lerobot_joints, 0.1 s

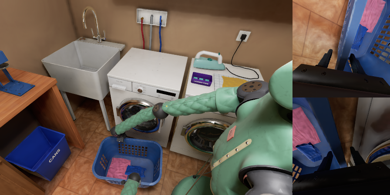R joints 55 8 -117 24 91 -66 13, 818 -267 240, -24 -31 -92, 26 -93 24, 56. L joints 52 26 -115 84 -133 39 -81, 562 49 237, 7 -20 -98, 27 -94 21, 55. Torso joints 549. Camera 365 422 1549, 26 -69 -68, -93 -38 3
{"right_j1.pos": 55.5, "right_j2.pos": 8.0, "right_j3.pos": -116.9, "right_j4.pos": 23.7, "right_j5.pos": 90.8, "right_j6.pos": -65.8, "right_j7.pos": 12.7, "right_grip.pos": 51, "left_j1.pos": 52.1, "left_j2.pos": 26.4, "left_j3.pos": -115.0, "left_j4.pos": 84.3, "left_j5.pos": -133.1, "left_j6.pos": 38.7, "left_j7.pos": -80.8, "left_grip.pos": 50, "t1.pos": 549.4}

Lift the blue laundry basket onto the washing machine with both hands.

{"right_j1.pos": 55.3, "right_j2.pos": 7.7, "right_j3.pos": -116.8, "right_j4.pos": 23.0, "right_j5.pos": 90.9, "right_j6.pos": -65.9, "right_j7.pos": 12.3, "right_grip.pos": 27, "left_j1.pos": 52.1, "left_j2.pos": 26.4, "left_j3.pos": -115.0, "left_j4.pos": 84.4, "left_j5.pos": -133.1, "left_j6.pos": 38.6, "left_j7.pos": -80.9, "left_grip.pos": 27, "t1.pos": 549.4}
